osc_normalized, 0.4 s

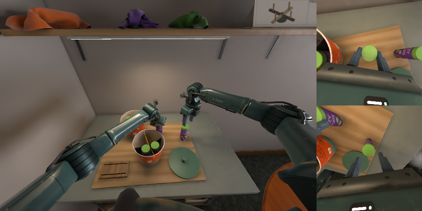R 515 -294 176, 0 1 -100, 40 -92 -1, 52. L 589 -139 132, 43 -31 -85, -59 -81 0, 43. Base. Camera 114 -20 628, 78 -19 -59, -23 -97 0

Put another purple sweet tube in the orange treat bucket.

[0.000, 0.000, 0.000, 0.000, 0.000, 0.000, 0.06, -0.016, 0.028, 0.472, -0.001, 0.000, 0.148, 0.29, 0.000, 0.000, 0.000]
